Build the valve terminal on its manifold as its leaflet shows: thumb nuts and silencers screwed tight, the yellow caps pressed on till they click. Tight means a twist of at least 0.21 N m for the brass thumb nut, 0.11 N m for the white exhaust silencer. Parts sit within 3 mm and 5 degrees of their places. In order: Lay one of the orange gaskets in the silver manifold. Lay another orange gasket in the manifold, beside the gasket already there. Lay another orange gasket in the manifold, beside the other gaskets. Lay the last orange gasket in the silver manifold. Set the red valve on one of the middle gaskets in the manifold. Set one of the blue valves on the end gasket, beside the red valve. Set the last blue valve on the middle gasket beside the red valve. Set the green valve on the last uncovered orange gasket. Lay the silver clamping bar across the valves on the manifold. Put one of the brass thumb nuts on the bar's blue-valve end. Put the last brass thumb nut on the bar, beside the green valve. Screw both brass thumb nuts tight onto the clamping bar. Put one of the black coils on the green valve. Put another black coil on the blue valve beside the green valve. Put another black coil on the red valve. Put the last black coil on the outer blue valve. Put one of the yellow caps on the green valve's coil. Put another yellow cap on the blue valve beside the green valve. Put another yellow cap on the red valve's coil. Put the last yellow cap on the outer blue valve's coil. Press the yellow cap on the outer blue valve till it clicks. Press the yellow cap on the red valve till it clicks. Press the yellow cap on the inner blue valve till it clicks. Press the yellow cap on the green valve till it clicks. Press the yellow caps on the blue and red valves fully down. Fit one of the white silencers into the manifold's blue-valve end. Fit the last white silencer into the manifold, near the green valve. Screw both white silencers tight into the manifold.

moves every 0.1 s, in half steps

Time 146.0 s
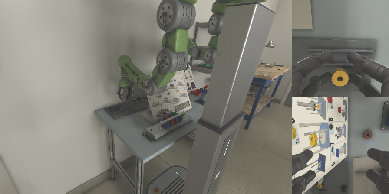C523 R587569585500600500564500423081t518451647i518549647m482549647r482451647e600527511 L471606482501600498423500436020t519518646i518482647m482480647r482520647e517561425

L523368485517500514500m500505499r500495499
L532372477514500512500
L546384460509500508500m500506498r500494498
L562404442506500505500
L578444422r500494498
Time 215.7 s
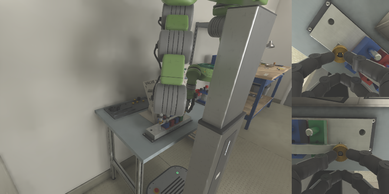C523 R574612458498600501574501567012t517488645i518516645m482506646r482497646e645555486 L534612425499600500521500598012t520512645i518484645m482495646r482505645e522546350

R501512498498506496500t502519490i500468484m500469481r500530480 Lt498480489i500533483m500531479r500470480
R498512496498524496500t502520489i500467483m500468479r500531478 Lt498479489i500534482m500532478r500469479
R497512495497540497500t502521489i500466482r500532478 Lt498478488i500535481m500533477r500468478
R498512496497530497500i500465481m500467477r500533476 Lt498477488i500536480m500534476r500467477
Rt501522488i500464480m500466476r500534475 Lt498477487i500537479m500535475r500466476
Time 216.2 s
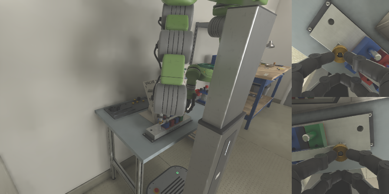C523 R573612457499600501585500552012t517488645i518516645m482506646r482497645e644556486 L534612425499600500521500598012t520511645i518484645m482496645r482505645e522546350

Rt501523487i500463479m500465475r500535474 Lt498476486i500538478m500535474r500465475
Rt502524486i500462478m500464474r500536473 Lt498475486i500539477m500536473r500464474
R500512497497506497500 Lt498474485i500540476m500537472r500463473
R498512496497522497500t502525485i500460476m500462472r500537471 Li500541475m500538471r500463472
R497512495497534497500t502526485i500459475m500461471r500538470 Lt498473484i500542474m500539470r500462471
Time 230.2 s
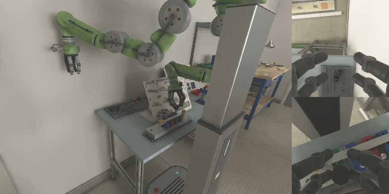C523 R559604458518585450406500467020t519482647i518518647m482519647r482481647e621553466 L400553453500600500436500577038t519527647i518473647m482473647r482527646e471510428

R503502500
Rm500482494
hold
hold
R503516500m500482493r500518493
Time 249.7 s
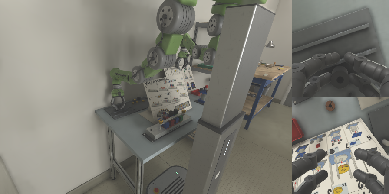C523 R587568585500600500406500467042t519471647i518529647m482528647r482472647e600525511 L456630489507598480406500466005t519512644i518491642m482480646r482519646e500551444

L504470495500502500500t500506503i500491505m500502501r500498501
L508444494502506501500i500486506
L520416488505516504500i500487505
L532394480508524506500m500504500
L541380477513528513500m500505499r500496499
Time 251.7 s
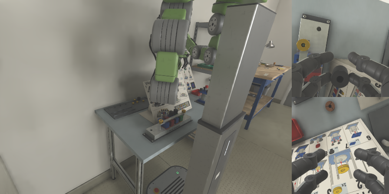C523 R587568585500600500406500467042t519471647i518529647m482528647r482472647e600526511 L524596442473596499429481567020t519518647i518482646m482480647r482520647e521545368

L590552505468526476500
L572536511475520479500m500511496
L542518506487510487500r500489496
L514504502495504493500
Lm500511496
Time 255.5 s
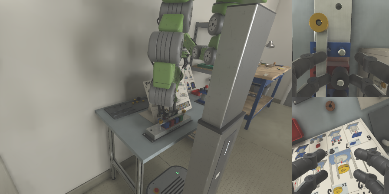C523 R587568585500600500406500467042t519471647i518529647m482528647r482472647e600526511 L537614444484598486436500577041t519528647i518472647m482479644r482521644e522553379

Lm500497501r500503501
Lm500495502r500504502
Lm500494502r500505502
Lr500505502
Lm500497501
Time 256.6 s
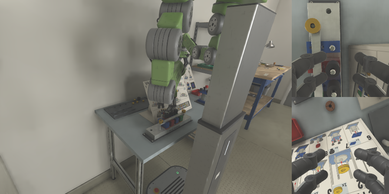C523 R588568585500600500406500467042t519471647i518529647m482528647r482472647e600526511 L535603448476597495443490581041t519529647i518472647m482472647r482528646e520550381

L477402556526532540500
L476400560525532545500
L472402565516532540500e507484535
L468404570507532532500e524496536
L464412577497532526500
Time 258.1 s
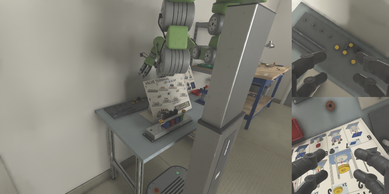C523 R588568585500600500406500467042t519471647i518529647m482528647r482472647e600526511 L499573520460591514532500595041t519529647i518472647m482472647r482528646e529538438

L469598565498508496500
L475606558
L478610554
L479608550
L479602547
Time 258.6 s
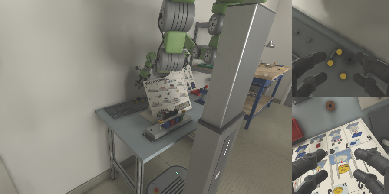C523 R588568585500600500406500467042t519471647i518529647m482528647r482472647e600526511 L491602537462592512534502594041t519529647i518472647m482472647r482528646e525543453

L482586540
L488566529
L494536513
L500510500
hold
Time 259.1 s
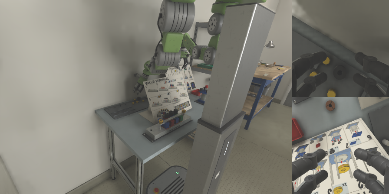C523 R587568585500600500406500467042t519471647i518529647m482528647r482472647e600525511 L488617545462591513535501594041t519529647i518472647m482472647r482528646e523542461

hold
hold
hold
L498522499
L498544499
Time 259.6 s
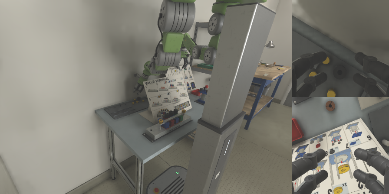C523 R588568585500600500406500467042t519471647i518529647m482528647r482472647e600525511 L489617545462591514535500594041t519529647i518472647m482472647r482528646e523542461

L500548497
L500540497
L501532496
L501522496
L501510496
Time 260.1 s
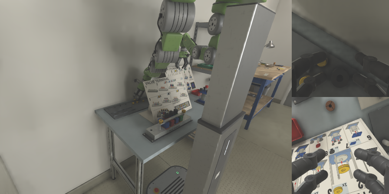C523 R588568585500600500406500467042t519471647i518529647m482528647r482472647e600525511 L488629545462591514535500594041t519529647i518472647m482472647r482528646e523542465

hold
L500498497
hold
Lt500497500i500503500m500503500r500498500
Lt500491500i500508500m500509500r500492500
Lt500498500i500503500m500503500r500497500
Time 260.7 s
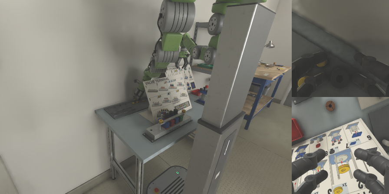C523 R588568585500600500406500467042t519471647i518529647m482528647r482472647e600525511 L489630545462591514535500594036t519525647i518474647m482474647r482526646e523542465

Lt500493498i500509498m500510498r500490498
Lt500496500i500503500m500503500r500497500
Li500504500m500505500r500496500
Lt500501500i500500501m500501500r500499500
Lt500497498i500507498m500509497r500492498
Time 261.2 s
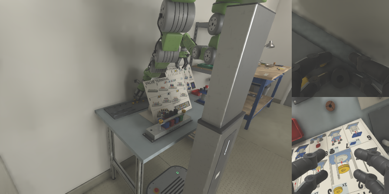C523 R588568585500600500406500467042t519471647i518529647m482528647r482472647e600525511 L489630545462591514535500594024t519520646i518480646m482479647r482522646e523542465

Lt500491496i500514494m500516494r500484494
Lt500489496i500517493m500520492r500481493
L500492497
L501470493i500506498m500518493
L503444484t500499500i500501501m500517494
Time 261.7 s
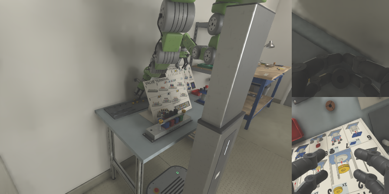C523 R588568585500600500406500467042t519471647i518529647m482528647r482472647e600525511 L489625544462591514535500594000t519510642i518496640m482481646r482520646e523542463

L507418470t500508504i500486507m500501501r500497501
L512396455i500486506
L514386446
L515382445m500503500r500495499
L515380445m500504500
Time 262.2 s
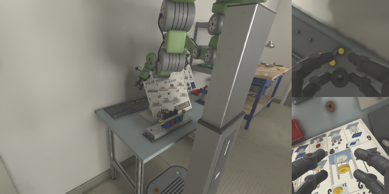C523 R588568585500600500406500467042t519471647i518529647m482528647r482472647e600525511 L492596532462591516535499594019t519517646i518482646m482479648r482521648e526545447

L516380443m500505499r500495499
L517384439m500506498r500494498
L521390431499496502500
L528398419508492509500m500507498
L536410407520490517500m500507498r500493498
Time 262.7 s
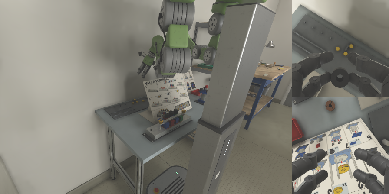C523 R588568585500600500406500467042t519471647i518529647m482528647r482472647e600525511 L498569516459589518533496594020t519518646i518482646m482479648r482520647e529540432

Re499502502 L545432394526488522500m500508498e519502380
L551454386528484523500
L555482382529482522500m500509497r500492497
Re499500502 L555506382529480519500e467526384
L549530385524480512500m500509497r500491497
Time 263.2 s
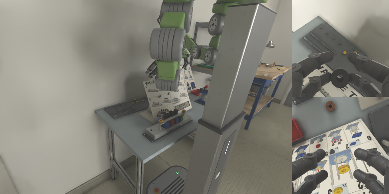C523 R588568585500600500406500467042t519471647i518529647m482528647r482472647e600525511 L513559483438570535522473594020t519518646i518482646m482480647r482520647e528544397

L544550388519478505500m500509497
L539564394511478499500m500510496
L535578402502480491500r500490497
L532588409487480478500
L528596417472478468500m500510497r500489497
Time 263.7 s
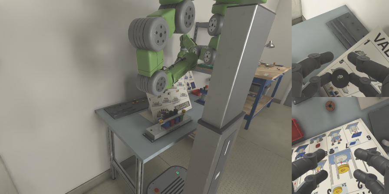C523 R587568585500600500406500467042t519471647i518529647m482528647r482472647e600525511 L522577458437573528505468595020t519518646i518482646m482480647r482520647e511543384

L526598422464480465500m500511497
L522594427464480465500
L517580439470484470500r500488496
L513560453477488478500m500512496
L509532474486492488500r500487496
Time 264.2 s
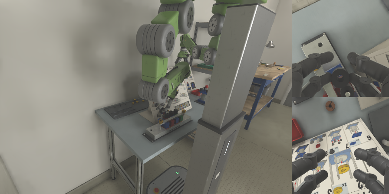C523 R588568585500600500406500467042t519471647i518529647m482528647r482472647e600526511 L528600440458591496485497599020t519518646i518482646m482480647r482520647e513548378

hold
L501500498498500499500m500513496
Lr500487495e503520497
Lr500486495
Lm500514496e500516497
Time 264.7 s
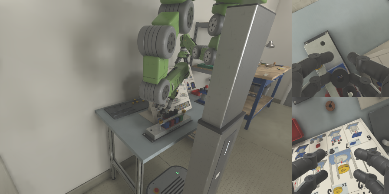C523 R587568585500600500406500467042t519471647i518529647m482528647r482472647e600526511 L528602439460591493483500599020t519518646i518482646m482480647r482520647e513549378

Lr500486495e500514497
Le500514497
L501500498r500485495
L501506498m500515495
L503512497
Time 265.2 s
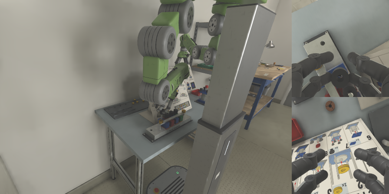C523 R587568585500600500406500467042t519471647i518529647m482528647r482472647e600526511 L528603439460591493483500599020t519518646i518482646m482480647r482520647e513550378

L503512497m500516495r500484494
L501508498
L500508497
L500508497m500516494
Lm500517494r500483494
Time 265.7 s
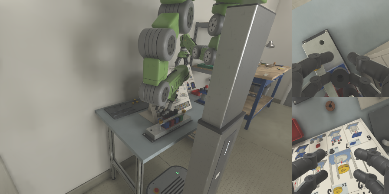C523 R587568585500600500406500467042t519471647i518529647m482528647r482472647e600526511 L528605439460591493483500599020t519518646i518482646m482480647r482520647e513551378

hold
hold
L503516497
L503534497r500482493
L500536497m500518493
L500528497
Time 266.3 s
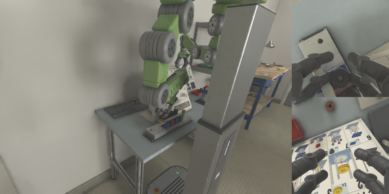C523 R587568585500600500406500467042t519471647i518529647m482528647r482472647e600526511 L528611439460591493483500599020t519518646i518482646m482480647r482520647e513554378

L501516498r500481493
hold
Lm500519493
hold
Lt500504500i500497500m500516493r500484493
Lt500509500i500491500m500509494r500490494
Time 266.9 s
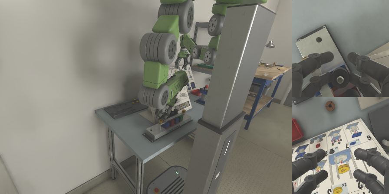C523 R587568585500600500406500467042t519471647i518529647m482528647r482472647e600526511 L528613439460591493483500599021t519518646i518482646m482481647r482519647e513555378

L500500497500498500500t500510500i500490500m500506495r500494495
Lm500504496r500495496
L503496497500502500500m500503497r500497497
Lm500501498r500498498
L501498498t500501500m500500499r500499499
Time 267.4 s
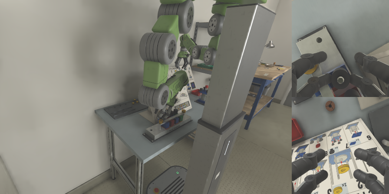C523 R587568585500600500406500467042t519471647i518529647m482528647r482472647e600526511 L528613439460591493484500599040t519528646i518472647m482480644r482521644e513555378

Lm500498500r500501500
Lm500497501r500502501
Lm500496502r500503502
Lm500495503r500505502
Lm500495502r500505502
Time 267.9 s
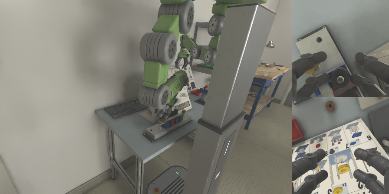C523 R588568585500600500406500467042t519471647i518529647m482528647r482472647e600526511 L528613439460591493484500599041t519529646i518472647m482475645r482524645e513555378

Lr500504501
Lr500503501
hold
hold
L500476497
L501456498
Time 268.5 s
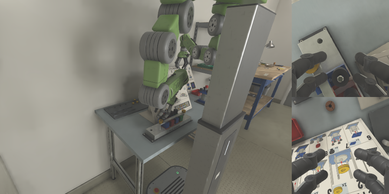C523 R587568585500600500406500467042t519471647i518529647m482528647r482472647e600526511 L528609439460591493484500599041t519529646i518472647m482472646r482528647e513554377

L503468497
hold
hold
hold
L494476516506498500500t500496500i500505500m500504500r500495500
L489448532510496501500
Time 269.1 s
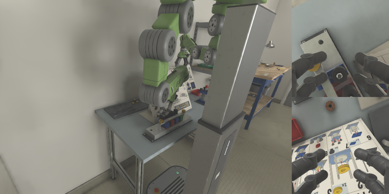C523 R587568585500600500406500467042t519471647i518529647m482528647r482472647e600526511 L528605441460592495483499599040t519528646i518472646m482472646r482528647e514552377

L486426545520496507500t500496500r500495500
L482412558532496514500i500501500m500501500r500499500
L480404564540496518500t500492498i500512497m500511497r500488496
L478402567538496516500t500499500i500502500m500501500r500498500
L475404573528498508500t500495499i500508498m500507499r500492498
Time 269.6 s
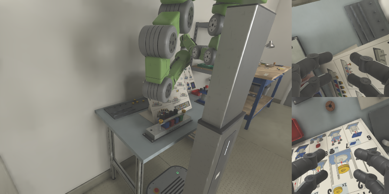C523 R588568585500600500406500467042t519471647i518529647m482528647r482472647e600526511 L523584455452586516481472594025t519521646i518480645m482480645r482519645e517549381

L472410581517498496500t500502501i500496501m500497502r500504502
L467420590504498485500t500501501
L462432598497498479500
L457450607498500480500i500498501
L453474612501500483500e510484616
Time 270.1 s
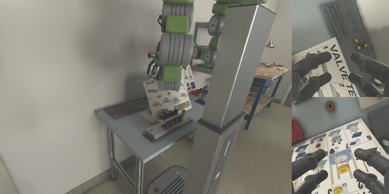C523 R588568585500600500406500467042t519471647i518529647m482528647r482472647e600526511 L514562481461590521475468591028t519522647i518479646m482478647r482521647e531545405

L452506611503500484500e495496605
L457536605502498486500
L466564594497498485500
L472584583493500484500
L479600571485500480500
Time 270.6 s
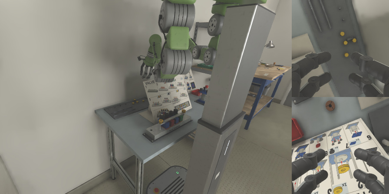C523 R587568585500600500406500467042t519471647i518529647m482528647r482472647e600526511 L503571510475595516469476592028t519522647i518478647m482478647r482522647e527546433

L487608562481500476500
L491614555480500478500
L490618549481500482500
L494616545491502489500
L495610540
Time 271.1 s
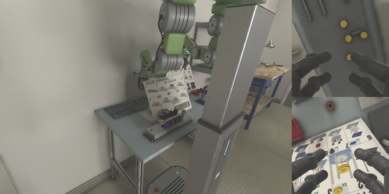C523 R588568585500600500406500467042t519471647i518529647m482528647r482472647e600526511 L499605527493600496467501594028t519522647i518478647m482478647r482522647e521546454

L499592533504500498500
L501568524
L501538511
hold
hold
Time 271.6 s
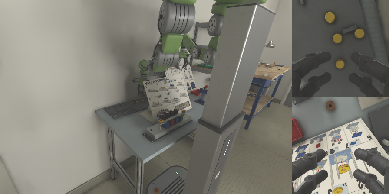C523 R588568585500600500406500467042t519471647i518529647m482528647r482472647e600526511 L498620533494600497467501594028t519522647i518478647m482478647r482522647e519546460

hold
hold
hold
L501522498
L501544498
